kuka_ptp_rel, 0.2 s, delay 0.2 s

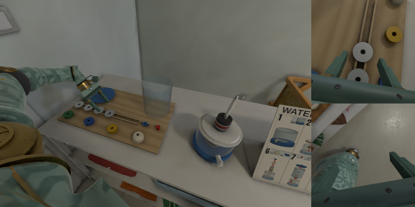R joints 21 79 -55 120 76 -72 74, 296 -386 736, 0 0 -100, -13 -99 0, 110. L joints 77 81 -97 54 -69 92 -143, 393 589 856, 15 -54 -83, -96 -27 0, 65. Torso joints 295. Base. Head 36 42. Camera 150 49 1337, 60 44 -67, 59 -81 0

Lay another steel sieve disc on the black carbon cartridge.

L: PTP_REL {A1 -1.97, A2 -1.08, A3 0.00, A4 0.62, A5 2.15, A6 -3.10, A7 0.94}
